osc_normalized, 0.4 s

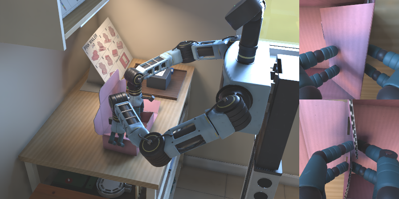R 496 -111 32, -6 1 -100, -1 100 1, 0, tips 19 2 126, 19 16 131, -19 7 117, -19 -7 118. L 505 95 46, 0 -5 -100, 7 100 -5, 38, tips 19 30 114, 19 -23 109, -19 -23 109, -19 30 114. Base. Camera 114 1157 1062, 20 -79 -58, -97 -25 1

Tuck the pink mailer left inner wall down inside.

[0.000, -0.001, 0.000, 0.000, 0.000, 0.000, 1.00, 0.000, 0.000, 0.000, 0.000, 0.000, 0.000, 0.000, 0.000, 0.000, 0.000, 0.000, 0.000, 0.000, 0.034, -0.094, 0.000, 0.000, 0.000, 0.52, 0.000, -0.066, -0.044, 0.000, -0.004, -0.013, 0.000, 0.000, -0.016, 0.000, -0.080, -0.046, 0.000, 0.000, 0.000]
